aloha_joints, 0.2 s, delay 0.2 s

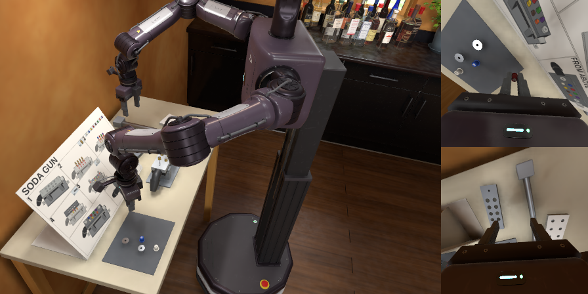R joints 102 29 -123 79 -65 16 -13, 566 -201 1016, 0 0 -100, -45 -89 0, 68. L joints 92 38 -122 87 -59 3 -12, 509 232 927, 0 0 -100, 49 -87 0, 12. Torso joints 861. Base. Camera 314 929 1812, -9 -75 -66, -100 5 9
[1.603, 0.662, -2.134, 1.512, -1.024, 0.048, -0.203, 0.11, 1.786, 0.501, -2.149, 1.370, -1.135, 0.273, -0.233, 0.62, 0.861, 0.000, 0.000, 0.000]

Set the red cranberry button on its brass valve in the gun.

[1.727, 0.658, -2.083, 1.652, -1.147, 0.086, -0.080, 0.00, 1.786, 0.500, -2.149, 1.367, -1.136, 0.275, -0.234, 0.62, 0.861, 0.000, 0.000, 0.000]
